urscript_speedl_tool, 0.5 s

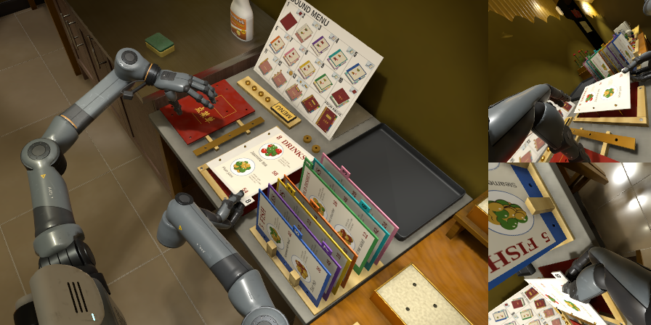R -17 974 633, 61 -13 78, 27 96 -4, 0, tips 17 41 123, 24 54 124, 6 53 124, -13 52 121. L -152 898 900, 48 87 -9, -85 49 18, 96, tips 17 13 122, 29 -106 123, 6 -107 125, -18 -107 121. Base. Camera 1042, -1 79 61, 100 1 0

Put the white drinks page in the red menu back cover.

speedl(in_tool([-0.003, 0.011, 0.000, -0.19, -0.02, -0.05]), a=5) # right
rq_move(255) # right
set_thumb([0.000, 0.000, 0.000]) # right
set_index([0.000, 0.000, 0.000]) # right
set_middle([0.000, 0.000, 0.000]) # right
set_ring([0.000, 0.000, 0.000]) # right
speedl(in_tool([0.000, 0.000, 0.000, 0.00, 0.00, 0.00]), a=5) # left
rq_move(0) # left
set_thumb([0.000, 0.000, 0.000]) # left
set_index([0.000, 0.000, 0.000]) # left
set_middle([0.000, 0.000, 0.000]) # left
set_ring([0.000, 0.000, 0.000]) # left
set_base([0.000, 0.000, 0.000])
